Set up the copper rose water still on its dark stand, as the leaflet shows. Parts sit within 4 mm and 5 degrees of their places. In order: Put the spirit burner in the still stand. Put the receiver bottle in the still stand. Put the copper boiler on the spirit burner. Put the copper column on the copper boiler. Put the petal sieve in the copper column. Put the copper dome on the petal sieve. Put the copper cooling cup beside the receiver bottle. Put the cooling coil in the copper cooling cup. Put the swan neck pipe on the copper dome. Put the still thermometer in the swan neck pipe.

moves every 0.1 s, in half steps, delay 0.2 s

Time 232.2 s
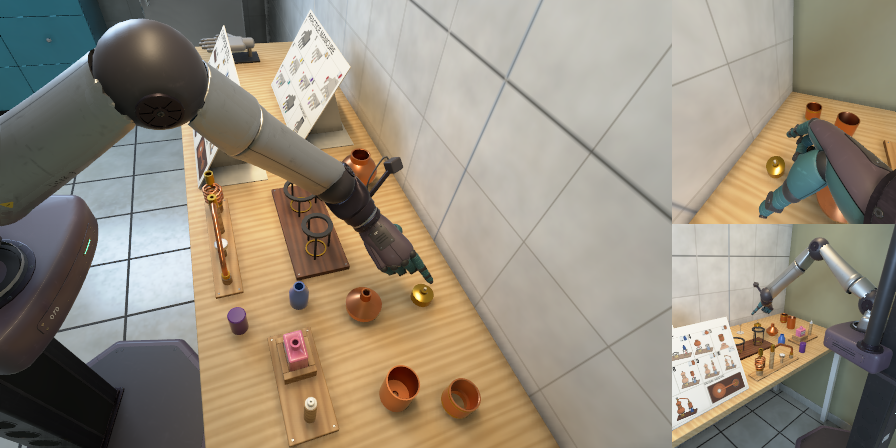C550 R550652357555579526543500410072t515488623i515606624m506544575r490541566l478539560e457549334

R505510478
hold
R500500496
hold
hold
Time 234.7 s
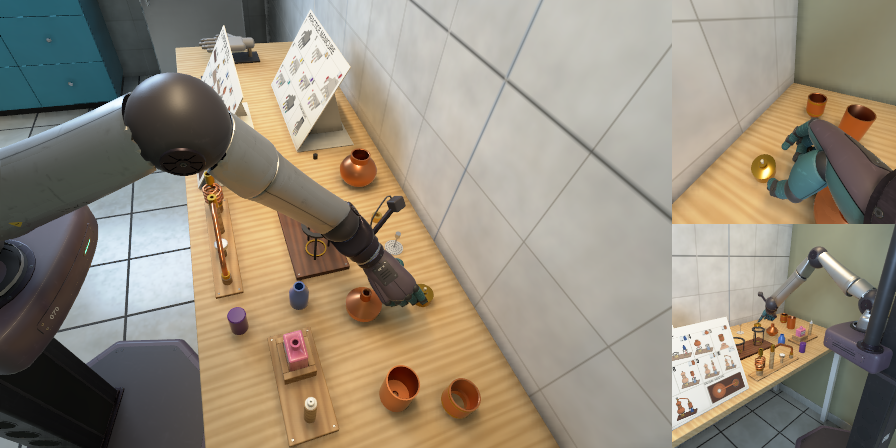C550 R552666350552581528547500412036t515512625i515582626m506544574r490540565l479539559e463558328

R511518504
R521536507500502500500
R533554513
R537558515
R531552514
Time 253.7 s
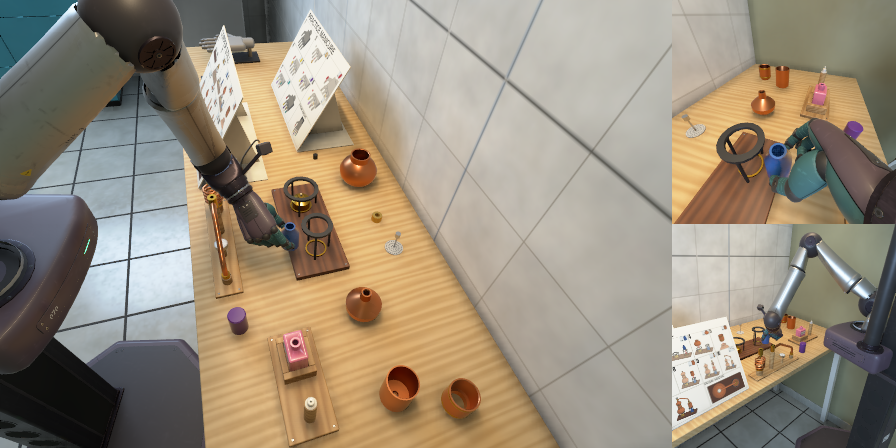C550 R484664379553583518531501405022t515520624i515571625m506545563r490543556l478542551e446545355

R527532500
R532530502502500499500
R537522506
R536514509
R534510510
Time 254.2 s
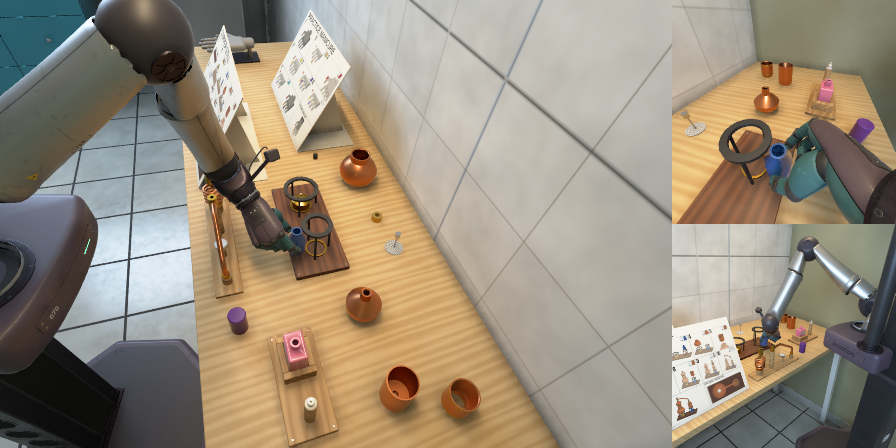C550 R488669379553583518531501405022t515520624i515571625m506545563r490543556l478542551e448549356

R528510506
R518506505
hold
hold
hold
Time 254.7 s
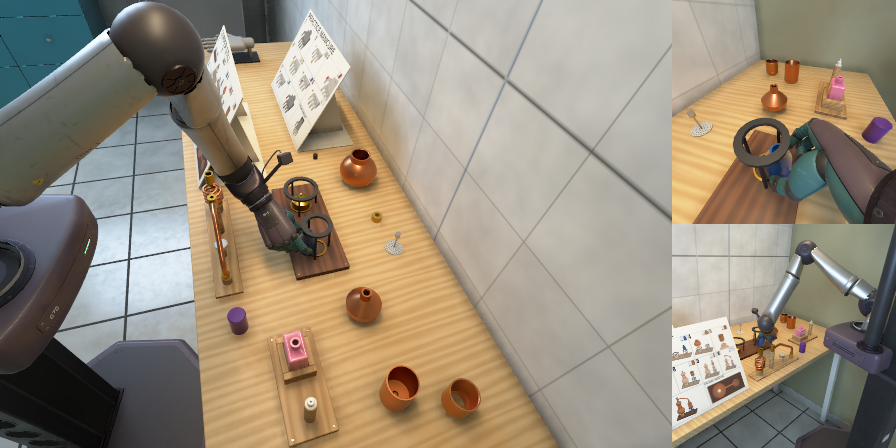C550 R494671381553583518531501405022t515520624i515571625m506545563r490543556l478542551e450553356

hold
Rt501507499i501493499
Rt500499500i500499500
Rt500498500i500502500
Rt500496500i500504500
Rt500496500i500505500
Rt500497500
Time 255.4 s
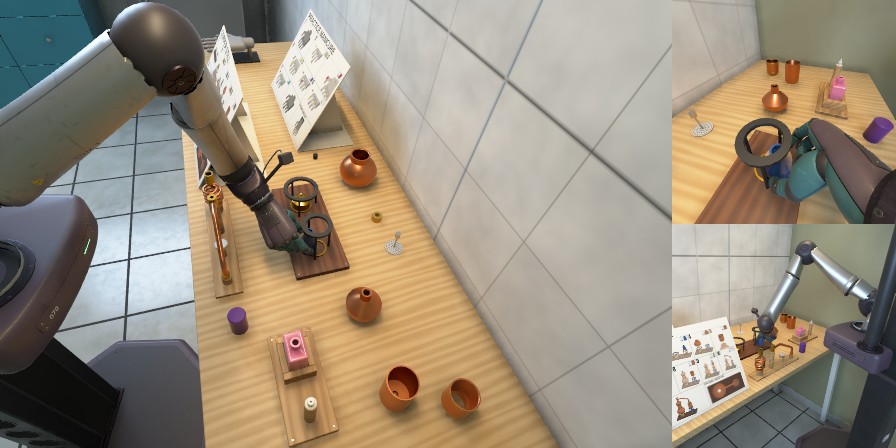C550 R494671381553583518531501405026t515518624i515572625m506545563r490543556l478542551e450553356

R498500496
Ri500502500m500499503r500499502l500499501
R491502495m500499505
R479504495500498500500m500500506r500497504l501498505
R469508491497498499500m500500506r500498505l501499503
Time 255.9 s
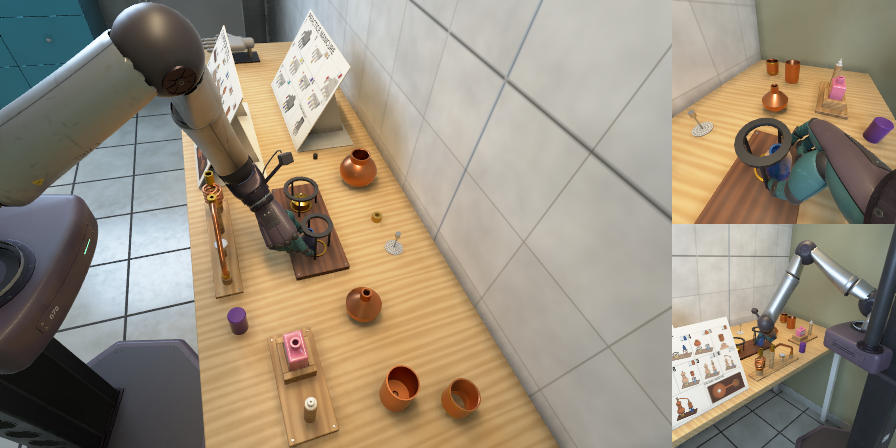C550 R494671381553583518531501405031t515515624i515577625m506544565r490543557l478542551e450553356

R463508489497496499500m500500505l501498504
R468508489i500501500m500500504l501498503
Rr500500502
Rr500500502l500500502
Rm500500501r500500502
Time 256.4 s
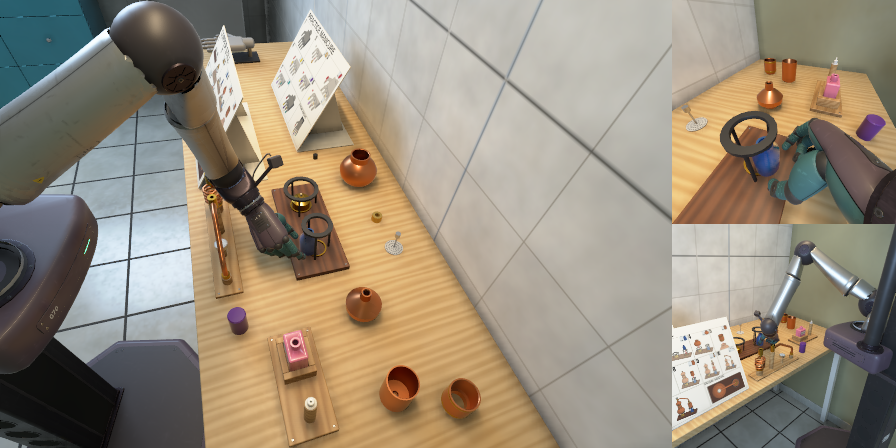C550 R489673380553583518533500405031t515515624i515578625m506544573r490540562l479538557e450553357

Rr500500502l500500501
R497498499r500500502l500500501
Rt501506500i500494500l500501501
Rt501512500i500488500
Rt500512500i500489500
Rt500510500
Rt500502499i500497499m500500499
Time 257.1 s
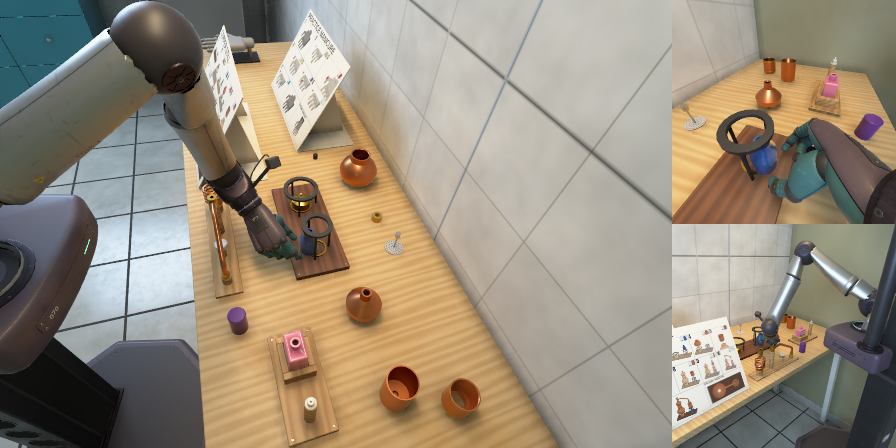C550 R488673379553583518533500406023t515520624i515573625m506544574r490540566l478539559e450553358

Rt500502500i500496500m500499500
Rt500502500i500497500m500500499
Rt501508498i501493498m500500498r500500498l501500498
Rt500501500i500499500m500500501r499500500l501500500
Rt500504499i500495499m500500499r500500499l500500499
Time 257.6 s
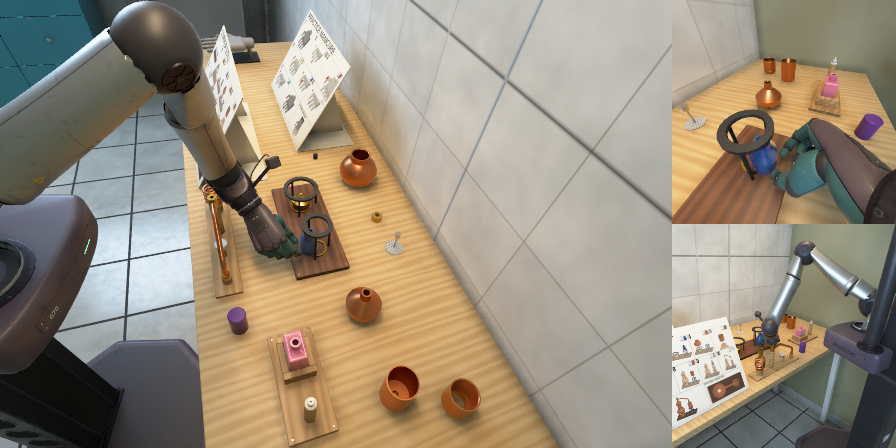C550 R488673380553583518533500406010t515529624i515564625m506543574r490540566l478539559e450553358

Rt499498501i499503501m500500501r500500501l500500501
Rt500505499i500496499m500500499r500500499l500500499
Rt500499500i500501500m500500501r500500501l500500501
R507500501t500497501i500502501
R513500505
R521500505
R523498506
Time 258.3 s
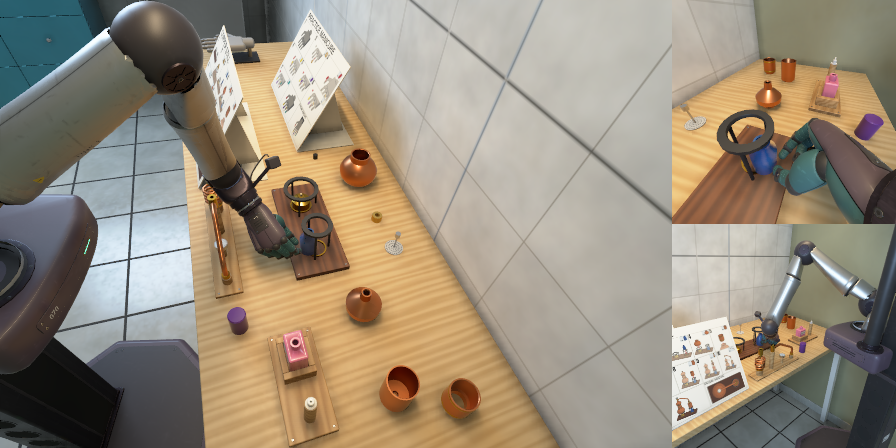C550 R488673380553583518533500406005t515533623i516561625m507543573r490540566l478539559e450553358

R523498506
R521498505
R513500505
hold
R503498501
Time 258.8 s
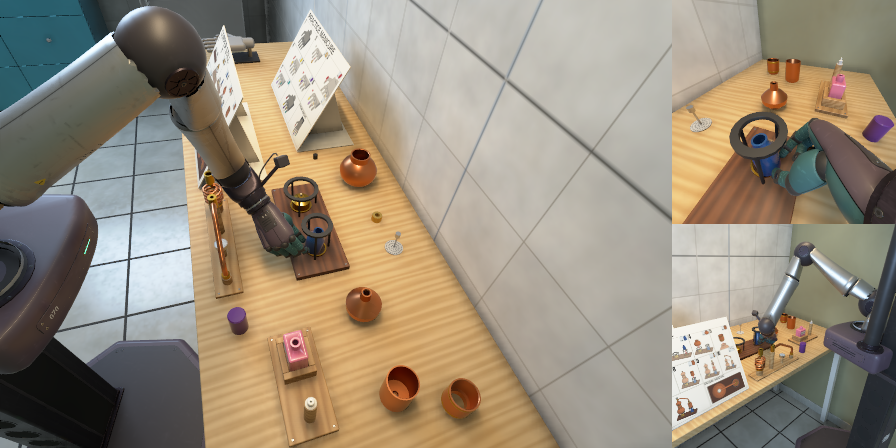C550 R493673381553583518533500406008t515530624i516563625m507543574r490540566l478539559e451555357

hold
hold
hold
Ri499501500
hold
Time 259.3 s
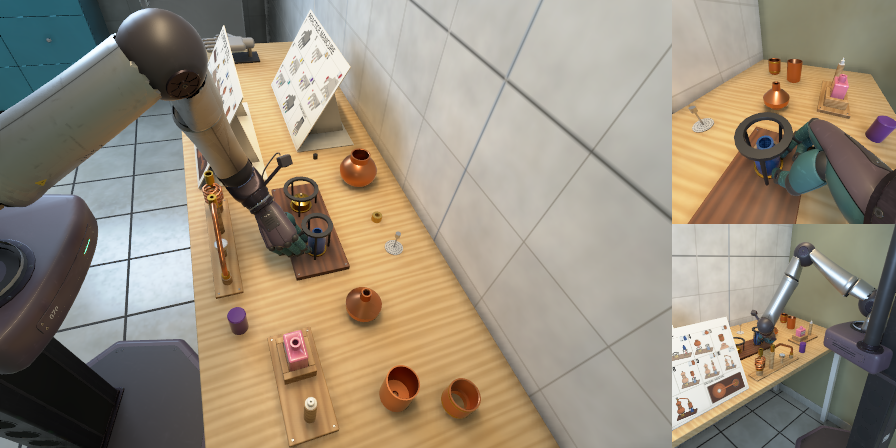C550 R494673382553583518533500406008t515530624i516563625m507543574r490540566l478539559e451555357

hold
hold
R486478494t500489500i500513500
R470452488t500477500i499528499
R454418483502498499500t500475500i500527499
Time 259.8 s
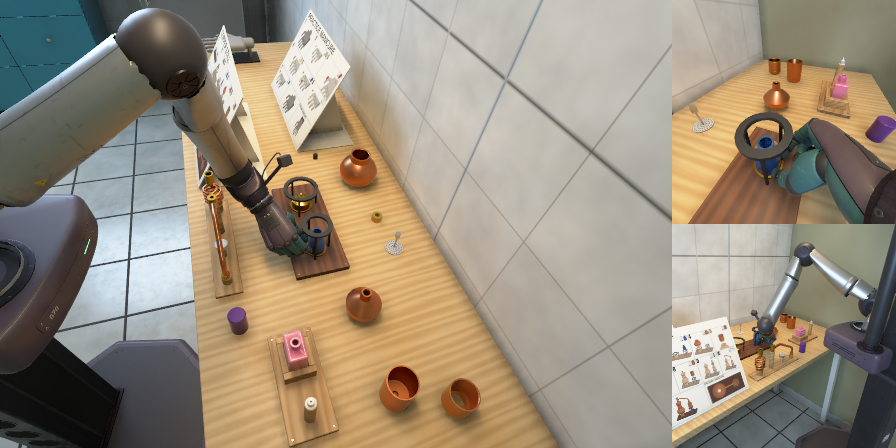C550 R494673382553583518533500406010t515529624i515564625m507543574r490540566l478539559e451555357

R447394479504494498500i500515500
R458374483504488496500i501503500
R474366493507480492500
R503384525509472487500i500499500
R531414563510466484500
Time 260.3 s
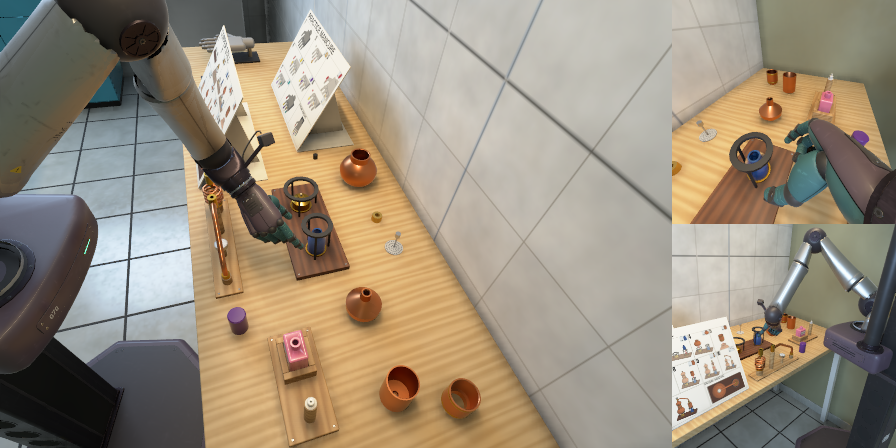C550 R486655379553582522537501407050t515503625i515592625m507543574r490540566l478539559e444541352

R554454596512464483500
R566482615513464485500
R570504619511466486500
R571518621511466486500
R571524621511468486500
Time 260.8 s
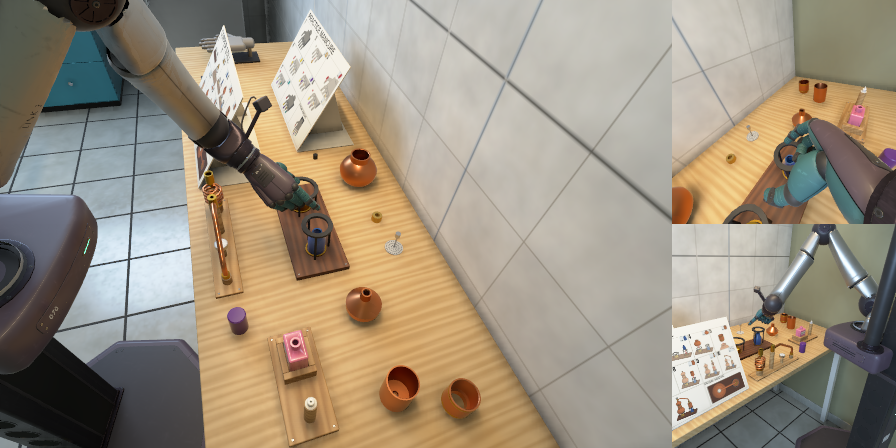C550 R494642395554574540557503418050t515502625i515591625m507543574r490540566l478539559e438532347

R570528624511468486500
R570530624511470486500
R571532621512470488500
R569530617512470488500
R566528610510472488500
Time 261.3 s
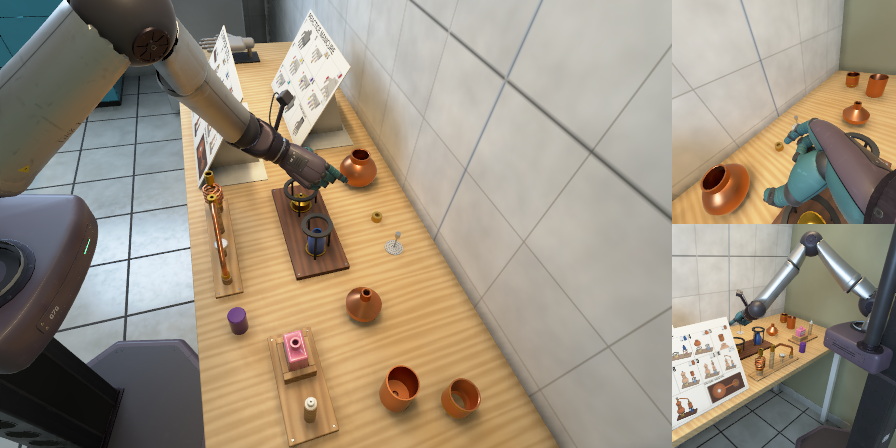C550 R508647420550566556573502432050t515502625i515591625m507543574r490540566l478539559e444544356

R554524591508476489500
R542518571506482490500
R525510541
hold
R503500505502498499500
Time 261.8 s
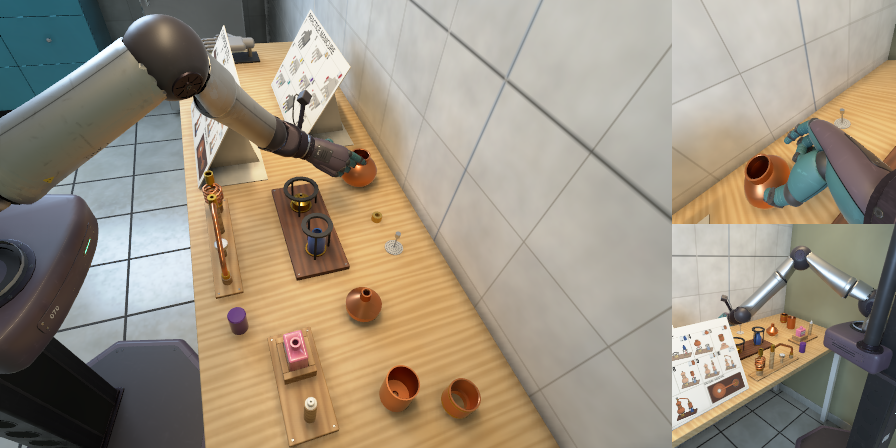C550 R520652440544559567584500445050t515502625i515591625m507543574r490540566l478539559e449559363

hold
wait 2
R506510508
R514520520
R522532531
R525534537500500500500
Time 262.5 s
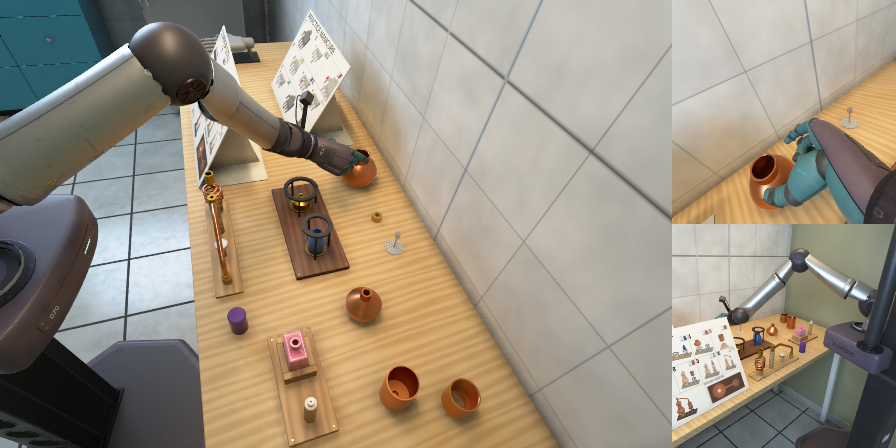C550 R521652442543558569584500446050t515502625i515591625m507543574r490540566l478539559e450561364

R525534537
R524532535
R519526529
R514520524
hold
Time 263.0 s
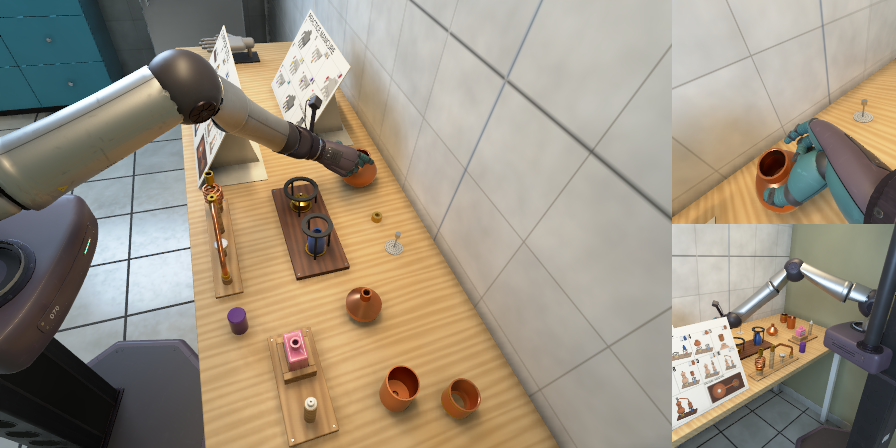C550 R526659449543559568584500446050t515502625i515591625m507543574r490540566l478539559e450572369

hold
R500500500
Rm500500501
hold
hold
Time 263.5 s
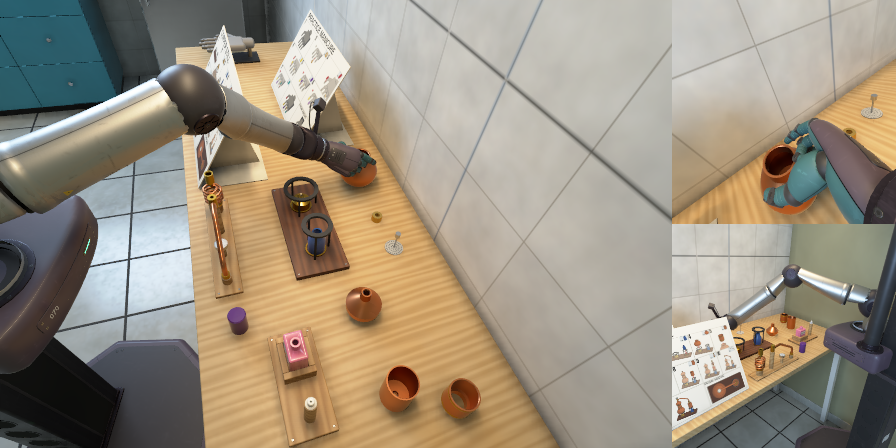C550 R528662453543559568584500446050t515502625i515591625m507543573r490540566l478539559e450577371

Rt500504500i500495500
hold
Rt500504500i500495500
Rt500504500i500495500
Rt500504500i500495500
Rt500504500i500495500
Rt500503500i500495500
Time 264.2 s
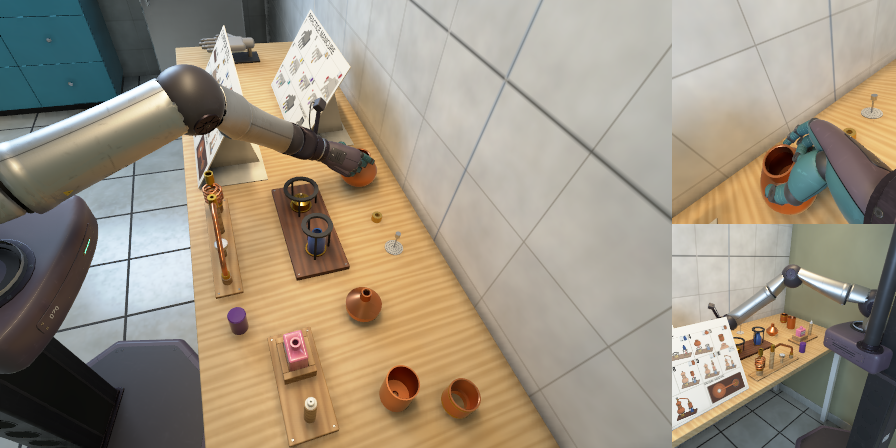C550 R528662453543559568584500446041t515508625i515584625m507543573r490540566l478539559e450577371

Rt500503500i501500500
Rt500503500i500501500
Rt500504500
Rt500504500
Rt500504500
Rt500506499i500492499m500500499r500500499
Rt501514498i502484498m500500497r500500497l501500498
Rt501521496i502478497
Rm500500497r500500497l501500497
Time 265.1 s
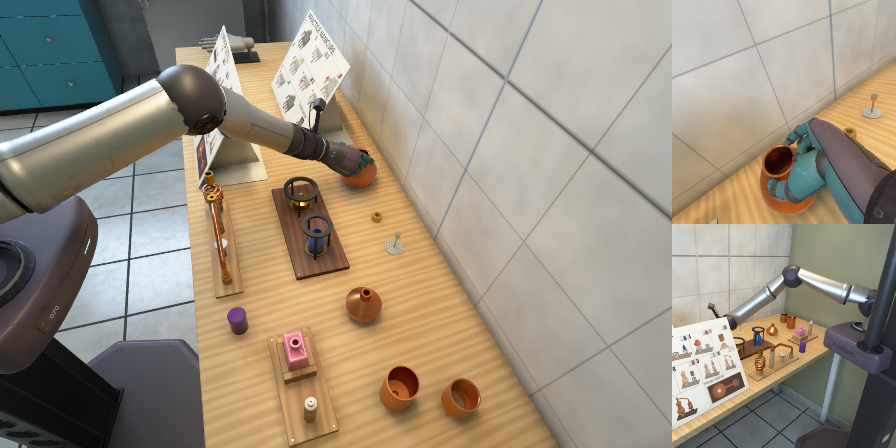C550 R528662453543559569585500447033t515515625i515582625m507543574r490540566l478539559e450577371

R496484496t501523496i502477497m500500497r500500497
R492462488m500500497r500500497l501500498
R480436474m500500497r500500497l500500498
R464412451
R450400431t504522496i502477496m500500497r500501497l500500498
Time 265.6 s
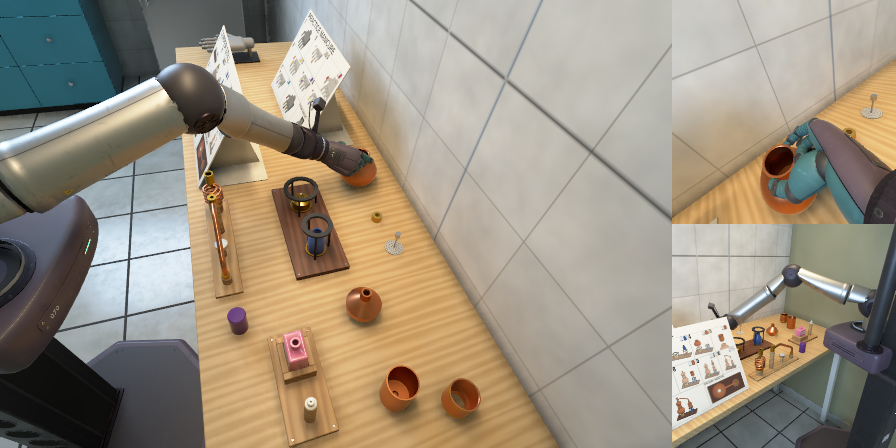C550 R527661453543559568584500446031t514516624i515580626m507544569r490540561l479539556e450576370

R441396417
R434404408m500500497l500501498
R426416400
R422436391m500501498r500501499
R417456387
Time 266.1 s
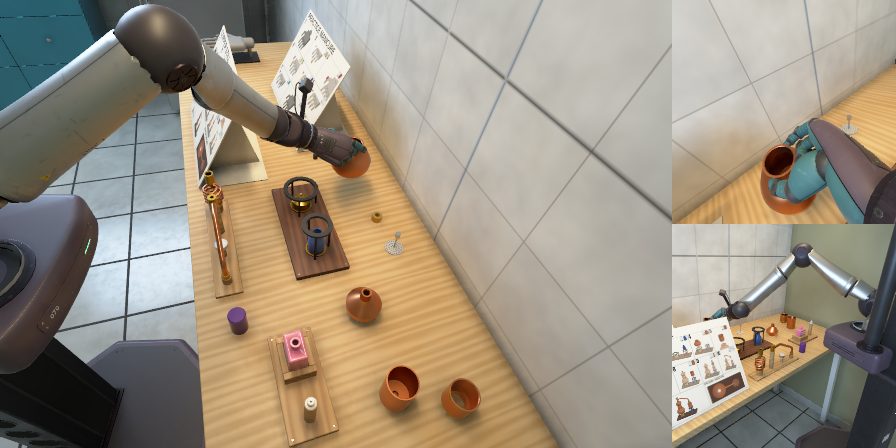C550 R519643440543558569584500447031t515516624i514580626m507544565r490541558l479540553e448553361

R415478386i503478496r499501499l500501499
R416498388
R425510399
R440514420r500502499
R459512444
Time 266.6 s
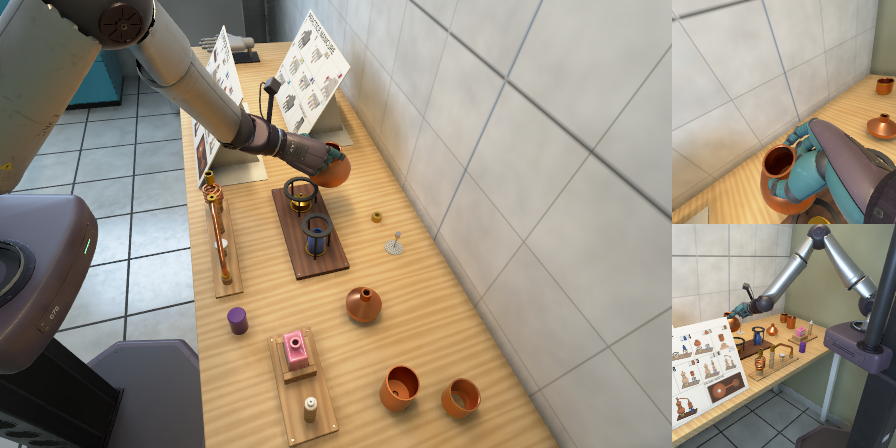C550 R503635419543559569584500447032t515516624i515580626m507545563r490542556l478541551e442536348

R476508469
hold
hold
R497498495
hold
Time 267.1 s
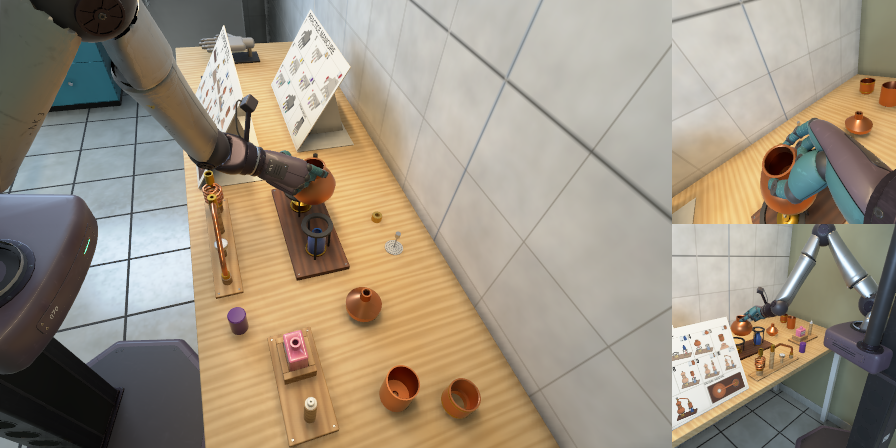C550 R495637408543558569584500446032t515516624i515580626m507545563r490543556l478541551e441533345

hold
hold
R487498513
R476498528501500502500
R468500543
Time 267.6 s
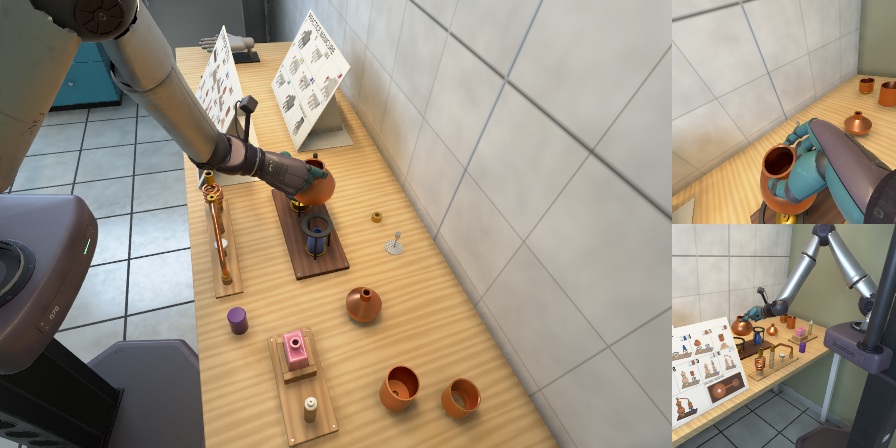C550 R495638408543559569584500446032t515516624i515580626m507545563r490543556l478541551e441533344

R465500546499500503500
R468506543
R472512534
R481520520
R489522510t504523496
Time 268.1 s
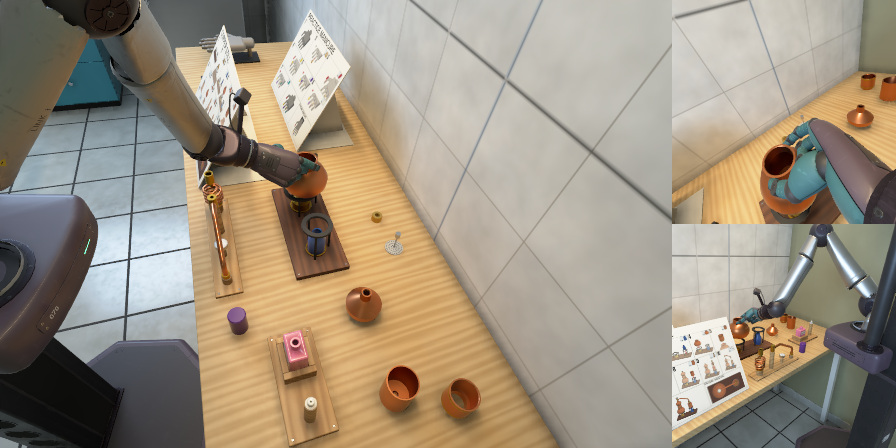C550 R490638415542559568584501447032t515516624i515580626m507545563r490543556l478541551e440534349

R496524502
R499520498
R498514496
R496506497
hold
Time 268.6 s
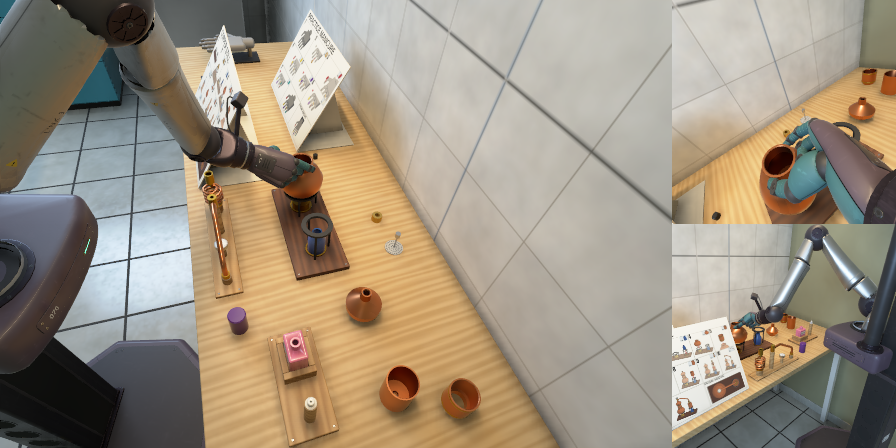C550 R488643418542560568584501446032t516516625i515580626m507545563r490543556l478541551e441538353

hold
hold
Rt501511499i500489499
R496494493t500499500i500499500
R488484479t500498500i500502500
R480470461t501497500i501504500
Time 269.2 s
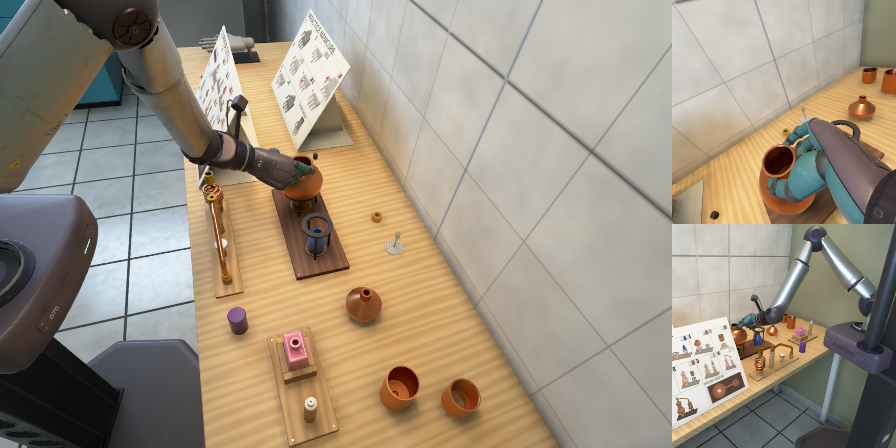C550 R488644418542560568585501447032t516516625i515580626m507545563r490543556l478541551e442539354

R482458433t500490500i500510500m500499503r500499502l500499501
R496458406500504500500t500488500m500499506r500496504l500499504
R523468388500506500500t500491500m500500507r500499505l500499503
R545482379500508500500t500497500m500500506r500499503l501499505
R562494378500508500500m500500505r500501504l501500503
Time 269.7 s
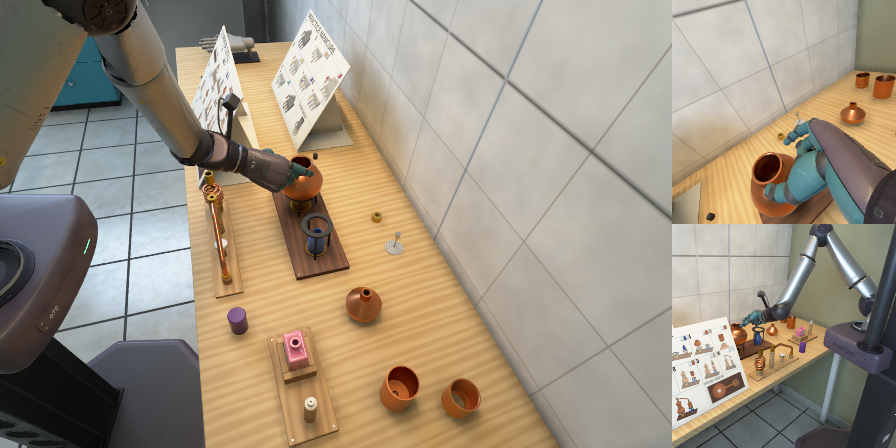C550 R486639409543559568584501446046t515505625i515590626m507544566r490542558l478541553e439532348

R570498376500510500500m500500504l500500503
R572500375500510500500r500500503l500500502
R574498374500510500500r500500502
R571498373500510500500
R571498373500510500500r500499501l501500501
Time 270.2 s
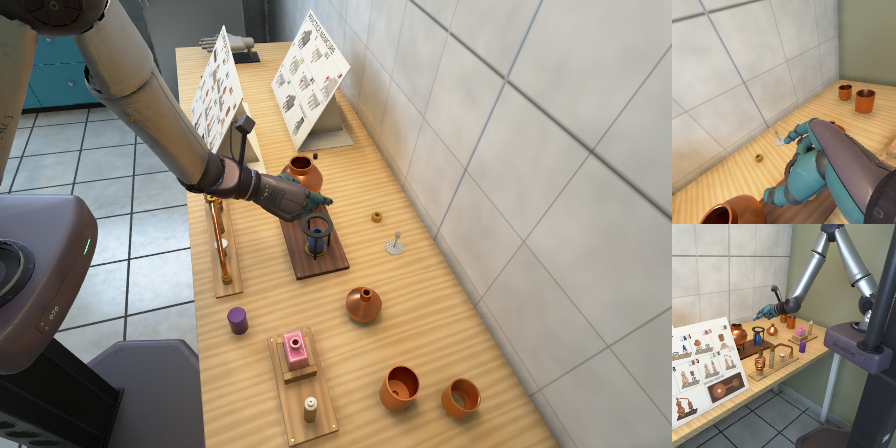C550 R498637386547560566581501441050t515502625i515591626m507544574r490541564l478540558e440528334

R572500375500510500500r500499501
R574500374499510498500l501499501
R574500374499510498500r500500501
R574500374501510497500
R574500374502510499500
